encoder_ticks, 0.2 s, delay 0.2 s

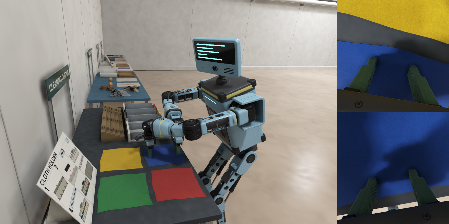R joints 103 8 -104 99 -102 76 -86, 386 31 1, 0 0 -100, 1 -100 0, 52. L joints 99 6 -93 59 80 -80 55, 576 33 1, 0 0 -100, 1 -100 0, 52. Torso joints 445. Base. Camera 773 1221 743, -24 -91 -34, -97 25 4
3219,2135,860,3178,891,2916,1067,52,3169,2122,995,2724,2963,1142,2671,52,445,0,0,2048

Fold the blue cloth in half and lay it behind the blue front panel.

3219,2135,859,3178,890,2916,1067,49,3168,2121,993,2724,2961,1144,2671,48,444,0,0,2048
